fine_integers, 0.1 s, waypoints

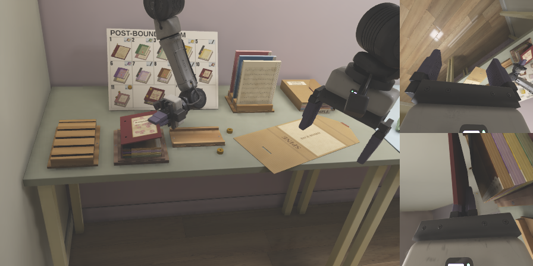R 194 -337 89, 95 -27 -15, -12 14 -98, 3. L 473 183 389, 9 -14 -99, -24 -96 12, 94. Base. Camera 1021 177 693, -77 -33 -54, -45 89 9
19376,-33699,8912,-10668,15747,-12456,346,47264,18268,38915,29861,-3481,1592,9400,0,0,0

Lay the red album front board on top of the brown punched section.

19365,-33740,7967,-10705,15752,-12503,367,47306,18269,38939,29861,-3481,1593,9400,-3,-20,0
